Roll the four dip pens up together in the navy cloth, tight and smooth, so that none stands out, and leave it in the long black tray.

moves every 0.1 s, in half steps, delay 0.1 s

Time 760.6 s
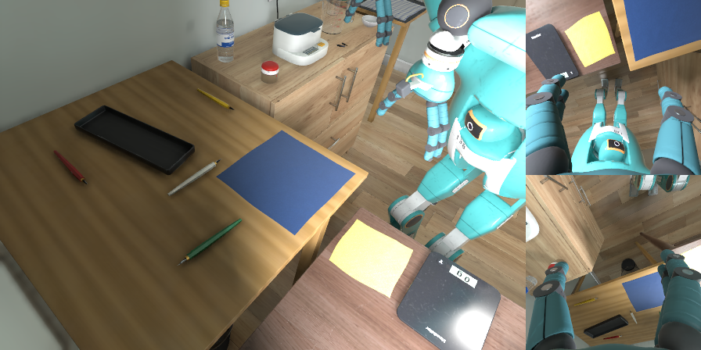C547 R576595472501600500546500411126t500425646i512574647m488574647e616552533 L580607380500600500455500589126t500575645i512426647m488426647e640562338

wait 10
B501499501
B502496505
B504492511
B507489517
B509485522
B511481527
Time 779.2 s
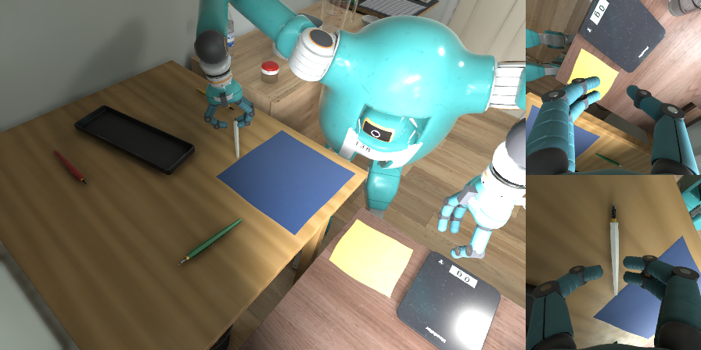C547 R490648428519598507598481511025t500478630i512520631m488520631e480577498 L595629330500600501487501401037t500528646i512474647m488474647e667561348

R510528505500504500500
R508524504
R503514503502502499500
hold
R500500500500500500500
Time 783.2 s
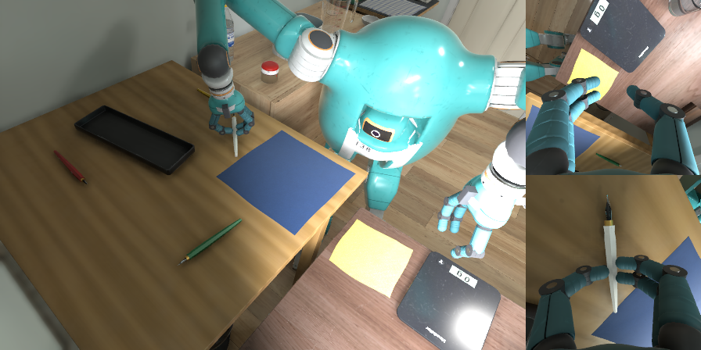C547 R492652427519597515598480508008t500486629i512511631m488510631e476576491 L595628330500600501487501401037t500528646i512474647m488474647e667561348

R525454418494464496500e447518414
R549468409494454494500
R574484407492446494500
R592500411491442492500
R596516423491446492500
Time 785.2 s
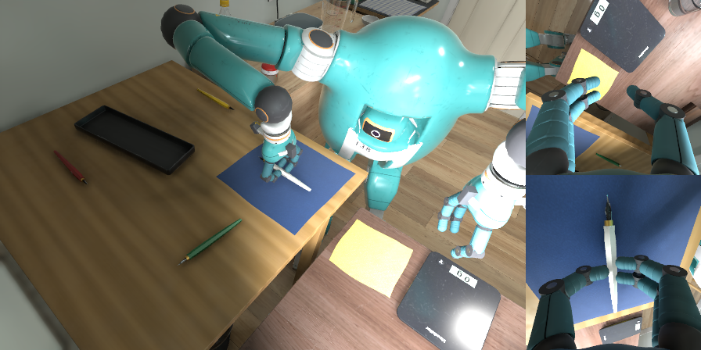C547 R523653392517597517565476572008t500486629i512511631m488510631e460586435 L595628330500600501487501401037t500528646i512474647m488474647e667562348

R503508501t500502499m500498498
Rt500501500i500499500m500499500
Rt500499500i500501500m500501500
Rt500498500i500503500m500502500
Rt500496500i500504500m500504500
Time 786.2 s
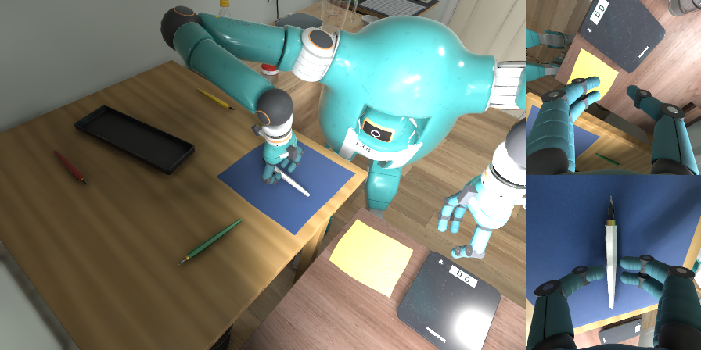C547 R523654392517597517565476572019t500482629i512517631m488517631e460586435 L595628330500600501487501401037t500528646i512474647m488474647e667562348

hold
R500498500
R500496500
R500488500
R498478501
R484464501498500501500
R471458502
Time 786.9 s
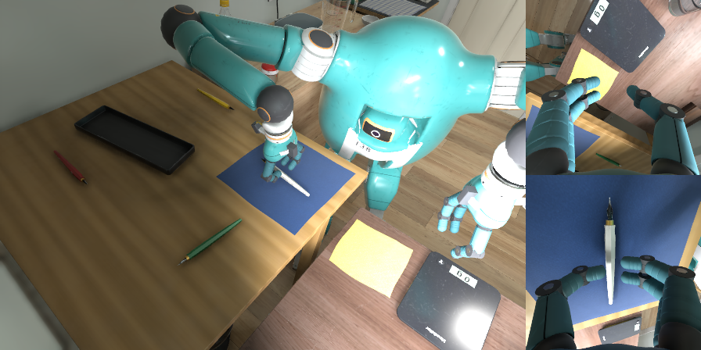C547 R523651392517597517565476572019t500482629i512517631m488517631e460584437 L595629330500600501487501401037t500528646i512474647m488474647e667562348

R477472501
Re496508508
hold
Re495520498
hold
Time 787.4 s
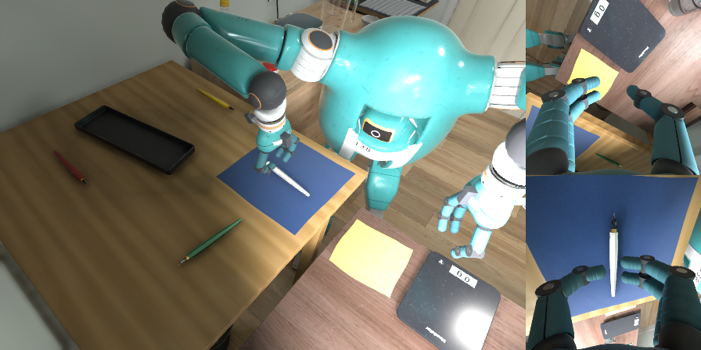C547 R519646392516597516565477572019t500482629i512517631m488517631e460586440 L595629329500600501487501401037t500528646i512474647m488474647e667562348

Re496524495
R500498500500498500500e497526492
Re496528495
Re496528495
Re496536493
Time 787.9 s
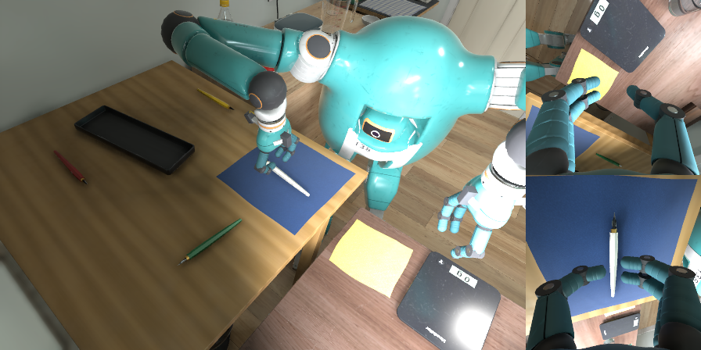C547 R519646392517597517565477573019t500482629i512517631m488517631e459592439 L595629330500600501487501401037t500528646i512474647m488474647e667562348

Re497538491
Re497542486
R502500499e499548485 Le500500500
Re500568481
R494500502t500497500i500503500m500503500e502566487
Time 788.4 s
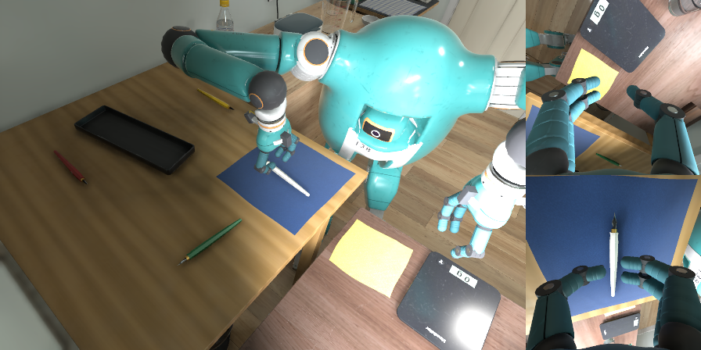C547 R519646392517597516565477572019t500482629i512517631m488517631e458605436 L596629330500600501487501401037t500528646i512474647m488474647e667562348

R456482507498500501500e496518531
R422468514496498501500t500497500i500503500e491468577
R427472527494498500500e496462586
R450484534e497490573
R462492536496500501500e499526558
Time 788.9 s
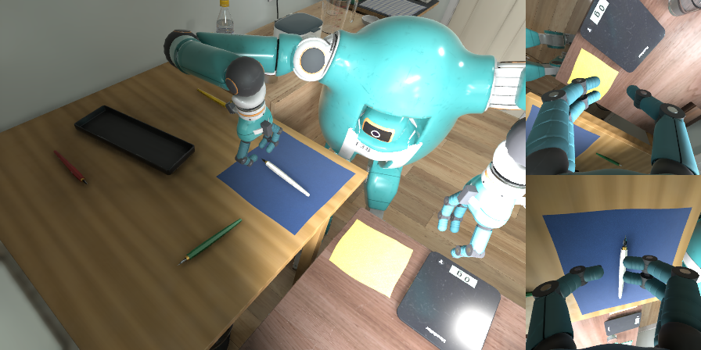C547 R507641395517598513565479573024t500479629i512520631m488520631e457603448 L595628330500600501487501401037t500528646i512474647m488474647e667562348

R463492540496500501500
R464496555496498499500e506568553
R464496567496498499500e510552573
R464500574496500499500e517522592
R465500576494500500500e524500608
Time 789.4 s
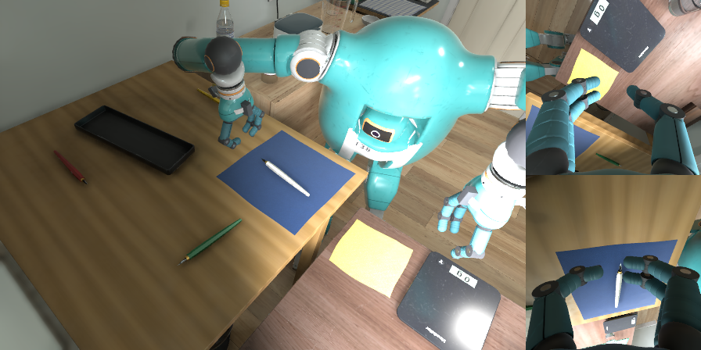C547 R495640411518598508565482574025t500479629i512521631m488520631e459617470 L595629330500600501487501401037t500528646i512474647m488474647e667562348

R463500578494500500500e533492614
R459500584494500500500e543494620
R453500597494500500500e560492625
R445500610492500501500e580488633
R445506616491500499500e594488631
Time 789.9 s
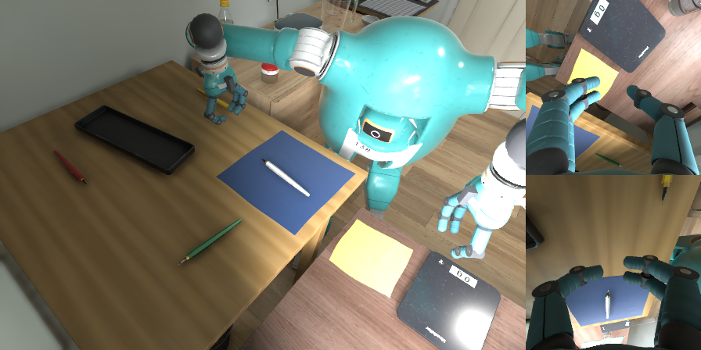C547 R483640434518598501565487574025t500479629i512521631m488520631e474615503 L595628329500600501487501401037t500528646i512474647m488474647e667561348

R451512616491500499500e602480613
R462522610494500500500e606470599
R476532601494500502500e607466584
R487534579496500501500e585470557
R495522548498500501500e550488529
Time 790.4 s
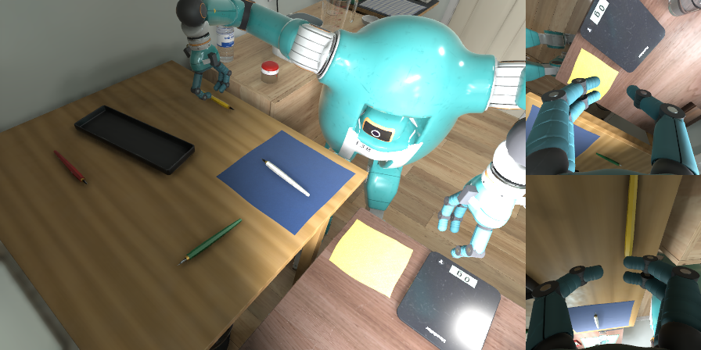C547 R474645464519598494566491575025t500479629i512521631m488520631e501609528 L595629330500600501487501401037t500528646i512474647m488474647e667562348

R497510522e520498510
hold
R500502500
hold
R502502499
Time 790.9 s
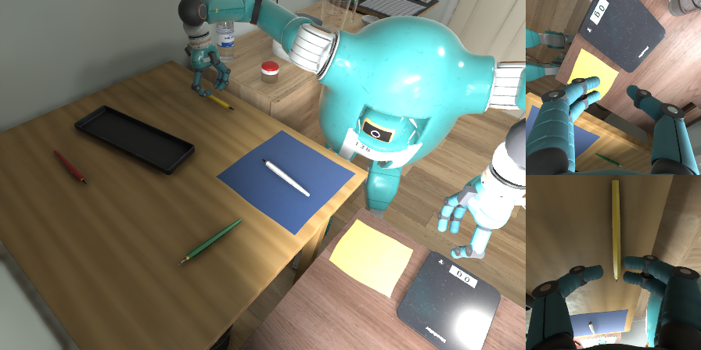C547 R473647468519598494566492575025t500479629i512521631m488520631e504609530 L595628330500600501487501401037t500528646i512474647m488474647e667562348

R503512501
R506522504500502500500
R506528506
R506528506
R503526503
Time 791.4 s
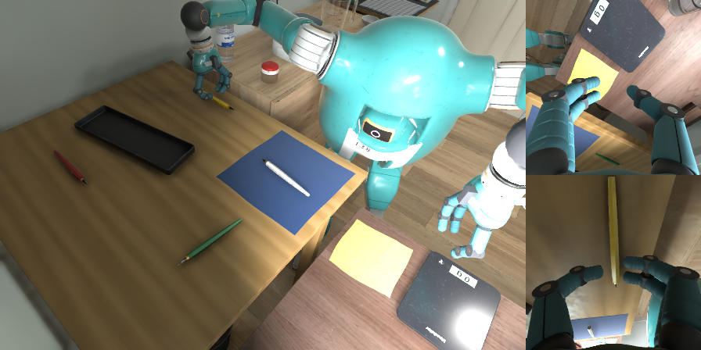C547 R474652469519598494567492574025t500479629i512521631m488520631e506612531 L595628330500600501487501401037t500528646i512474647m488474647e667562348

R501522502
R500516500
R500512500
R500508500
hold
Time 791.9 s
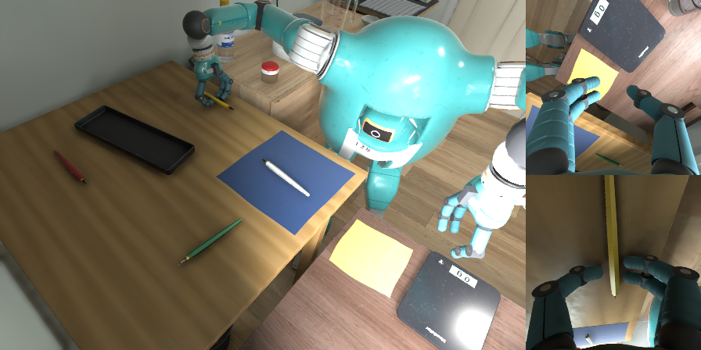C547 R474657469519598494566492574025t500479629i512521631m488520631e507614531 L595628330500600501487501401037t500528646i512474647m488474647e667562348

R500502500
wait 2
Rt500505500i500496500m500495499
Rt500506500i500495500
Rm500495499
Ri500495500m500495500
Rt500502500i500496500m500495500
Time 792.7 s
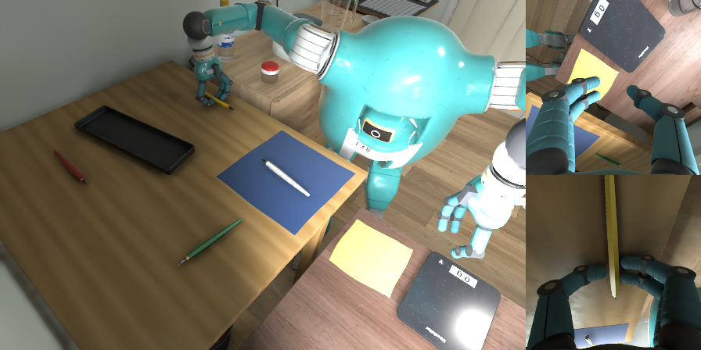C547 R474657469519598494566492574015t500484629i512516630m488516630e507614531 L595629330500600501487501401037t500528646i512474647m488474647e667562348

Rt500502500i500496500
Rt500503500i500496500m500495500
Rt500499500i500501500m500499500
Rt500501499i500499500m500499499
Rt500502498i500499499m500498498
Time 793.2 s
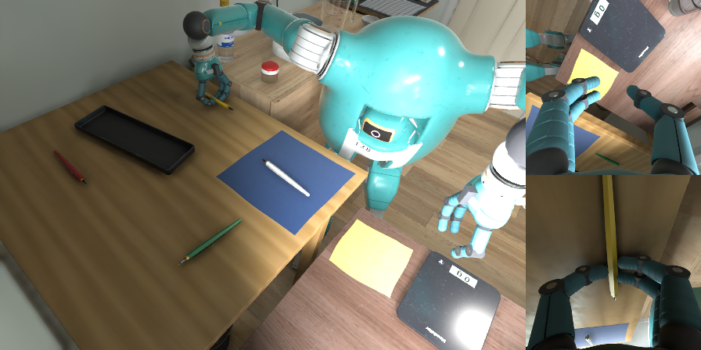C547 R475657469519598494566492574011t500485629i512513630m488512631e507614531 L595628330500600501487501401037t500528646i512474647m488474647e667562348

hold
R500502500t500503499i500498499
Ri500498500
hold
hold
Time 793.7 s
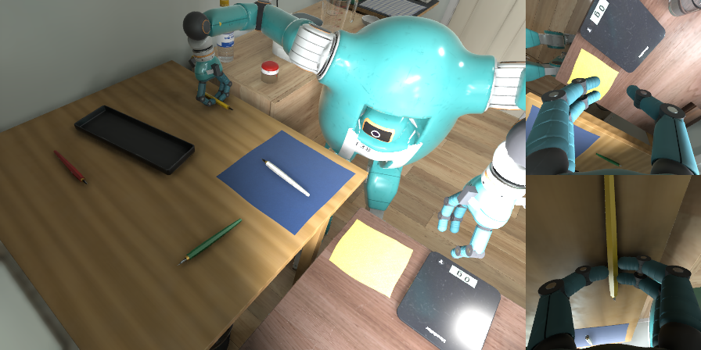C547 R475657469519598494566492574010t500486629i512513630m488512630e507614531 L595628330500600501487501401037t500528646i512474647m488474647e667562348

R500500500m500497499
R500498500
R500494500
R499488498i500497499
R498480494t500503499m500497499
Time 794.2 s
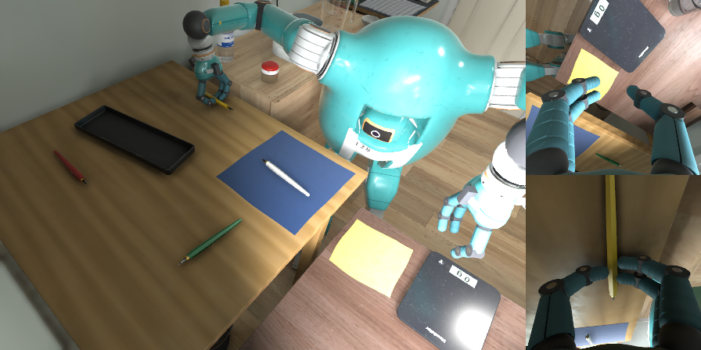C547 R475656469519598494566492574009t500486629i512513630m488511630e507614531 L595628330500600501487501401037t500528646i512474647m488474647e667562348

R495470487i500497499
R487458462504500499500
R482450436506500500500t500502499
R490452410508498499500i500499500
R506462394510498499500
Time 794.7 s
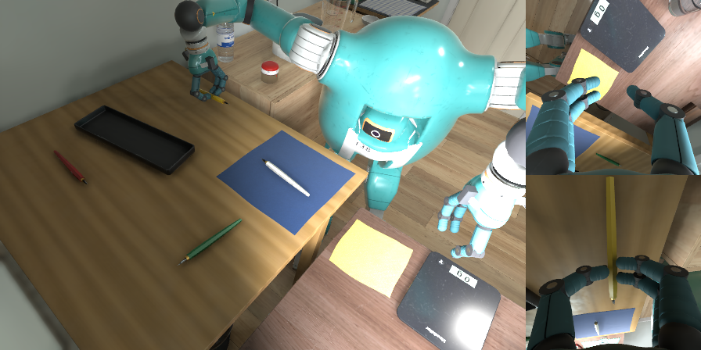C547 R472645456519598498566489574008t500486629i512511630m488511630e492604522 L595628330500600501487501401037t500528646i512474647m488474647e667562348

R529478387512500498500
R547492384512500498500
R557498383509498497500
R562500384509498497500t500503499i500498499
R562500384510500499500m500497499
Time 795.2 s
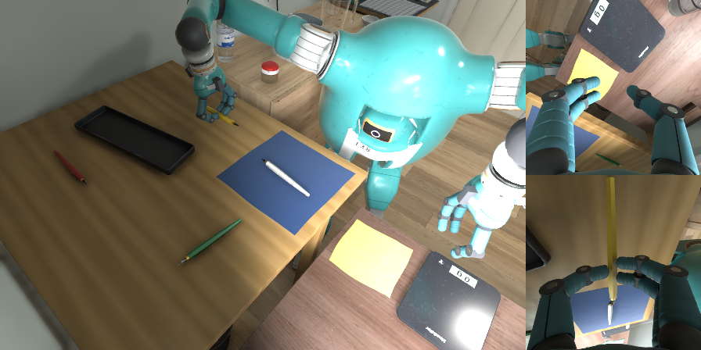C547 R484642426521597509565479573008t500486629i512511630m488511630e468592494 L595628330500600501487501401037t500528646i512474647m488474647e667562348

R559500382508500499500
R561502382509500497500t500504498i500497499m500496499
R562502386510498499500m500496498
R565504395508498499500
R573510410508500499500
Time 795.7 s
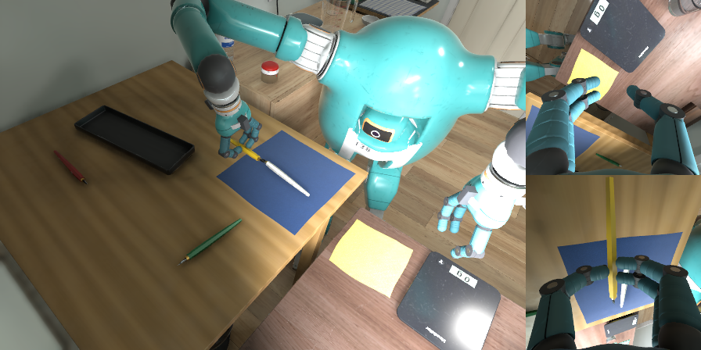C547 R500642395522596519564471572008t500486630i512511630m488511631e462581454 L595629329500600501487501401037t500528646i512474647m488474647e667562348

R587520440508500497500
R597528469506498498500
R585534490504500499500
R561534498502500499500
R530532502
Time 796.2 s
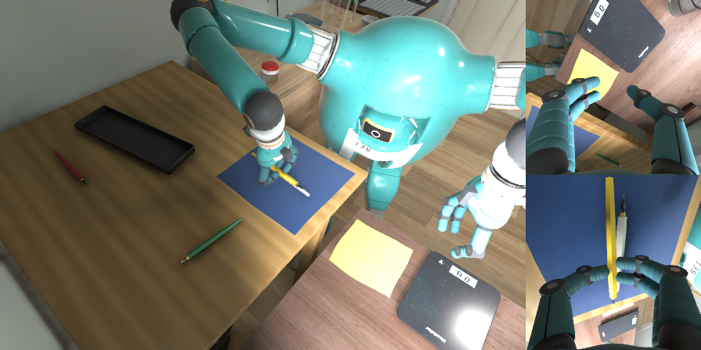C547 R522649387523594525563467570008t500486630i512511630m488511631e468577431 L596628330500600501487501401037t500528646i512474647m488474647e667562348

R509528501t500503498i500499499
R500522500
R498514501
Rm500497499
hold
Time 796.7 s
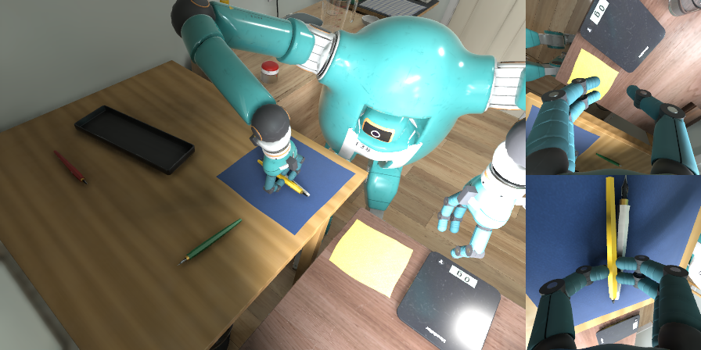C547 R523654387523594525563466570008t500486630i512511630m488511631e468578430 L595628330500600501487501401037t500528646i512474647m488474647e667562348

hold
R498500501
R496500501500502500500
R494500502
R494500500500502500500
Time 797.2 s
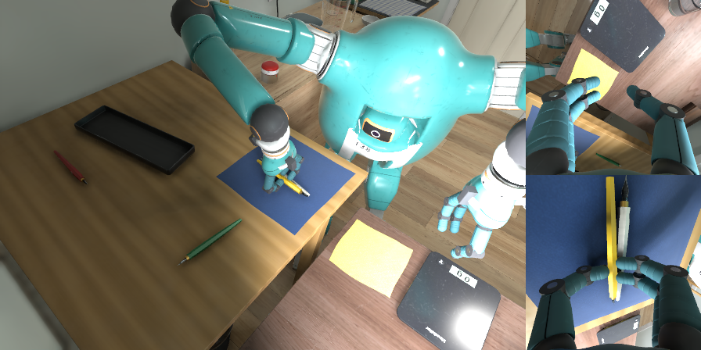C547 R522654387523594524563466570008t500486629i512511630m488511631e468578431 L595628330500600501487501401037t500528646i512474647m488474647e667562348

hold
R498498501t500502499i500499500
Rt500501500m500499500
R500496500t500499500i500501500m500501500
R500494500t500498500i500502500m500503500
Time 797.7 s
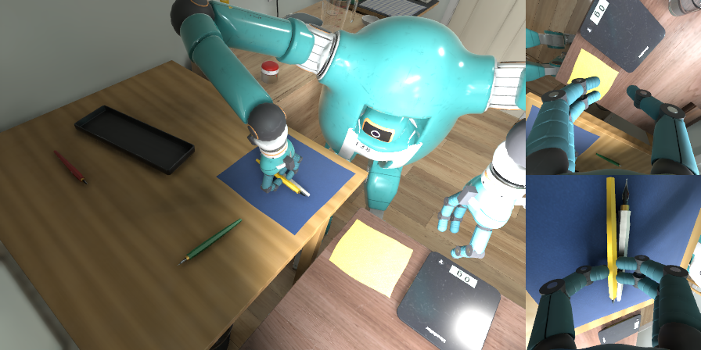C547 R522654387523594524564466569008t500486630i512511630m488511631e468578431 L595628330500600501487501401037t500528646i512474647m488474647e667562348

R500490500t500496500i500504500m500504500
R499476496t500496500i500505500m500506500
R492462490497494499500e499498504
R478454474493480498500t500496499i500506500m500506499e501496502
R459452455486464496500e504496494
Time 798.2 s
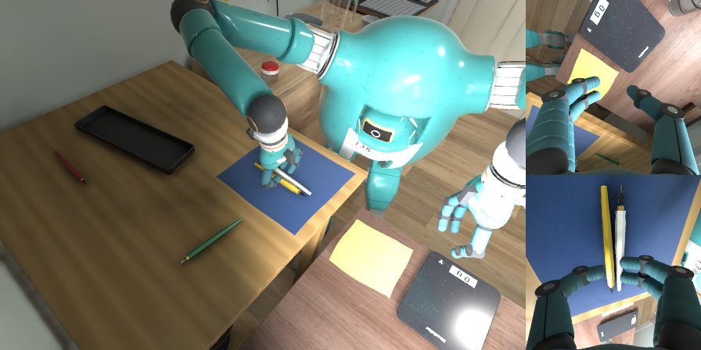C547 R519646385522595523559468574019t500481630i512517630m488517631e468577432 L595628330500600501487501401037t500528646i512474647m488474647e667562348

R447460438480448496500t500497500
R437472428476436498500
R437486428477428500500
R437496428477426500500
R441502432477426501500e508508474
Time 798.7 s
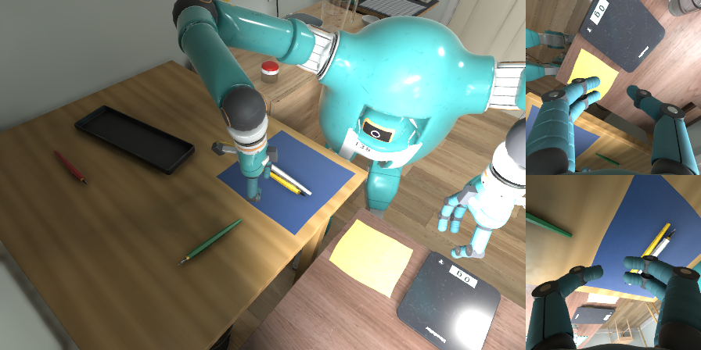C547 R503640366514598515506484599025t500478629i512520630m488520630e470576427 L595628330500600501487501401037t500528646i512474647m488474647e667562348

R438502430478424503500e509510471
R438504430479426505500e512510466
R440510430481428506500
R438522430484436508500
R439532432488446508500
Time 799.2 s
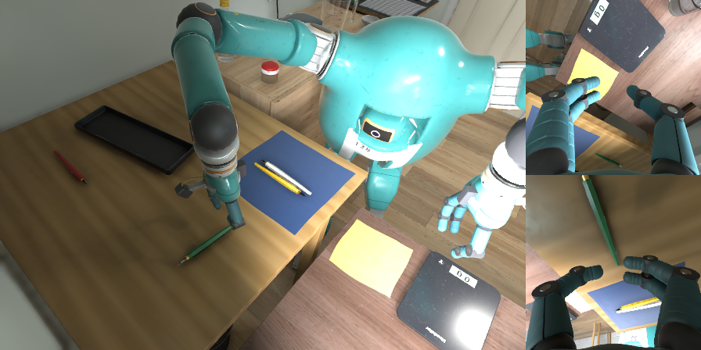C547 R487642347504600504444499583025t500478629i512520630m488520630e473579418 L595628330500600501487501401037t500528646i512474647m488474647e667562348

R452532447492460507500
R471524465496476506500
R486514484497488503500
hold
hold
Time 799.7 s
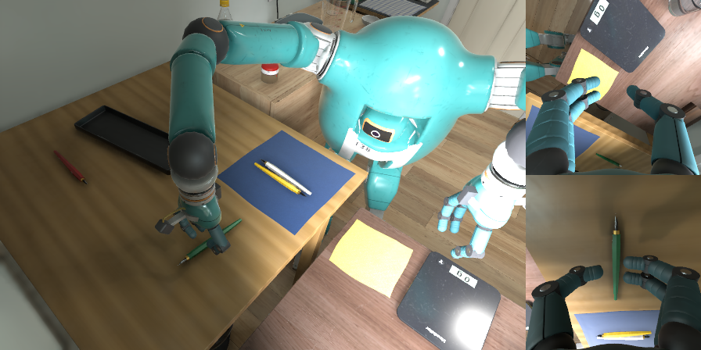C547 R479648339500600500428500569025t500478629i512520630m488520630e476582412 L595628330500600501487501401037t500528646i512474647m488474647e667562348

hold
hold
R501512504500504500500
R503524508500506500500
R501532508500506500500
R500532506500504500500
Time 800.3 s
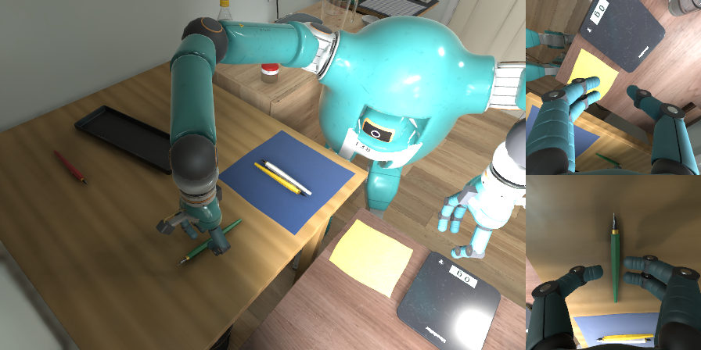C547 R479651340500600500430500571025t500478629i512520630m488520630e476582413 L595629330500600501487501401037t500528646i512474647m488474647e667562348

R499530504
R501524502
R501520502
R500514500
R500510500
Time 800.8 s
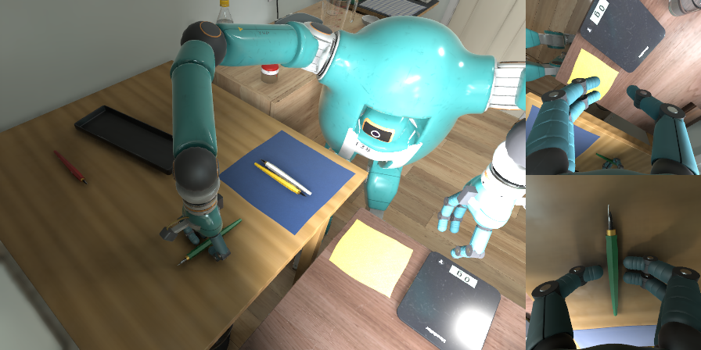C547 R479657340500600500431500572025t500478629i512520630m488520630e475584413 L595628330500600501487501401037t500528646i512474647m488474647e667562348

R500508500t500505501i500497501m500497501
R500506500t500506501i500496501m500496501
R500504500i500496501m500496501
Rt500503500i500496500m500496500
R500504500t500502500i500495500m500495500
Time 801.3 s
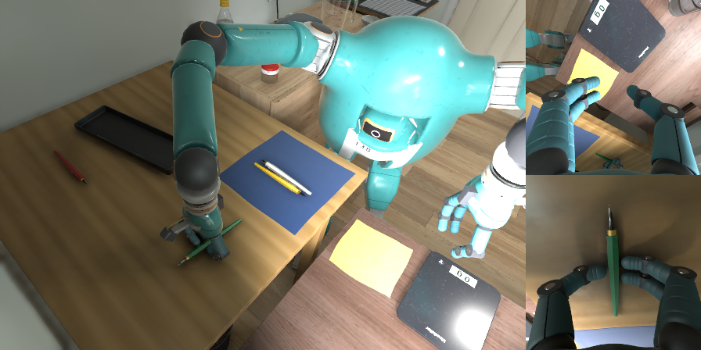C547 R480657340500600500431500572016t500484629i512517630m488517630e475584412 L596629330500600501487501401037t500528646i512474647m488474647e667562348

R500502500t500502500
Rt500503500i500496500m500496500
Rt500499500i500501500m500501500
Rt500501498i500499499m500499499
Rt500502498i500498499m500498499
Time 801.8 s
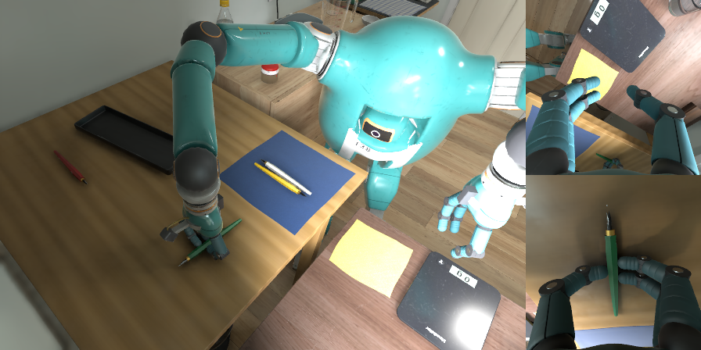C547 R480657340500600500431500572012t500485629i512514630m488514630e475584412 L595628330500600501487501401037t500528646i512474647m488474647e667562348

hold
Rt500503499i500497499m500497499
hold
hold
R500500500
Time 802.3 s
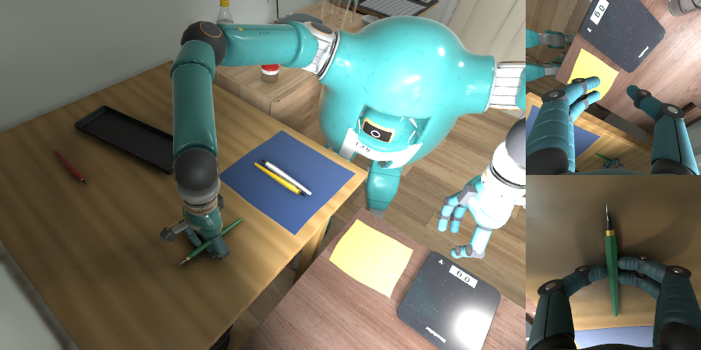C547 R480657340500600500431500572011t500485629i512513630m488513630e475584412 L595628330500600501487501401037t500528646i512474647m488474647e667562348

R500496500
R500492500e503488503
R500484500500502500500e505482502
R504474505500506500500t500503499
R510462516501512497500
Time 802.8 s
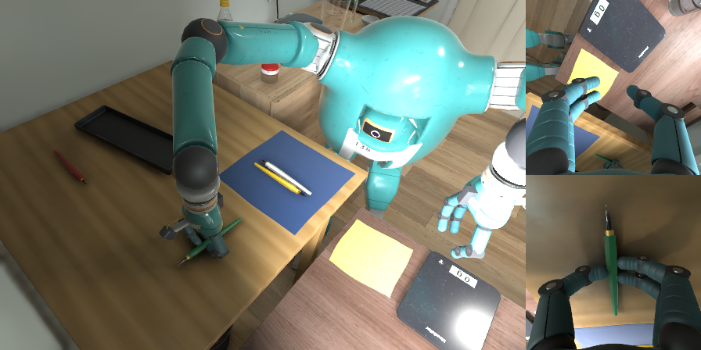C547 R480654340500600500432500573010t500485629i512513630m488513630e476581413 L595628330500600501487501401037t500528646i512474647m488474647e667562348

R525450536506528494500
R541442558510548492500
R551454569514562493500
R555472574516572492500
R555490574521578493500e482496540
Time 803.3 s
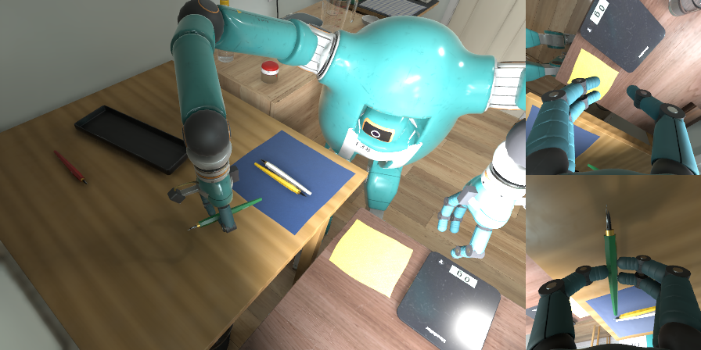C547 R489642354507600506465496594010t500486629i512513630m488513630e472574423 L595628330500600501487501401037t500528646i512474647m488474647e667562348

R555498574524580496500
R554500572525578498500
R556502576525578500500
R556512578526574502500
R556522578526566502500
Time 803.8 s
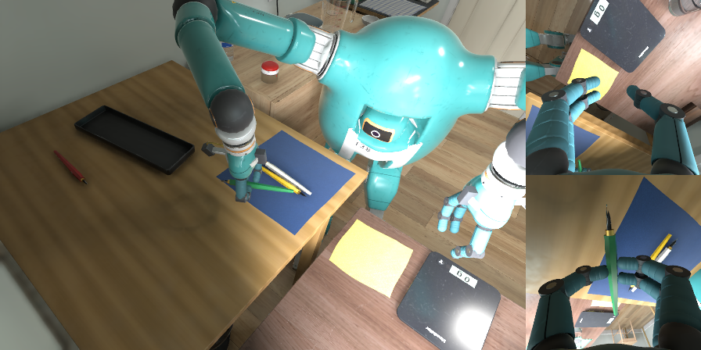C547 R505642375517597518535477591010t500486629i512513630m488513630e468574433 L595628330500600501487501401037t500528646i512474647m488474647e667562348

R549534568522552501500e487514524
R537540551515536501500
R520540529509518501500
R508534510
R501524502500502500500
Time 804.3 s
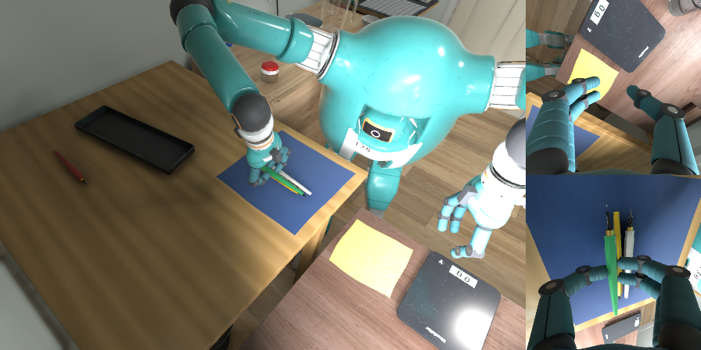C547 R515651388523594525564466569010t500486629i512513630m488513630e467576436 L595628330500600501487501401037t500528646i512474647m488474647e667562348

R500514500
R500506500
hold
hold
Rt500502499i500498500
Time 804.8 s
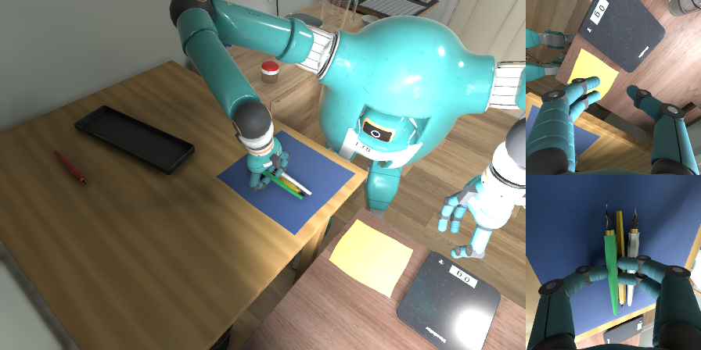C547 R515654388523594524564466569010t500486629i512513630m488513630e467577435 L595628330500600501487501401037t500528646i512474647m488474647e667562348

Rt500501500i500499500m500499500
Rt500499500i500501500m500501500
Rt500498500i500502500m500502500
Rt500497500i500503500m500503500
Rm500503500
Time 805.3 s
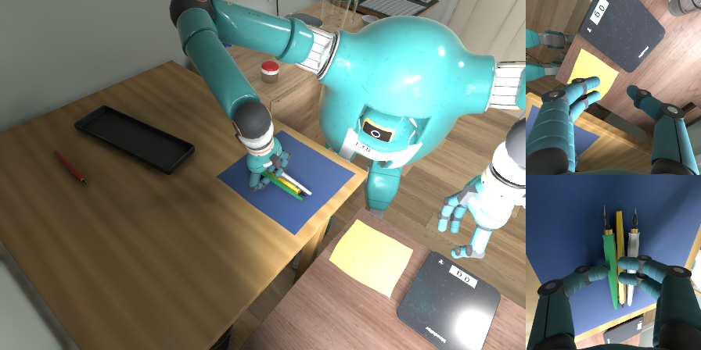C547 R515654388523594524564466569013t500484629i512514630m488514630e466577435 L595628330500600501487501401037t500528646i512474647m488474647e667562348

Ri500502500
Rt500499500
Ri500501500
hold
R500496500
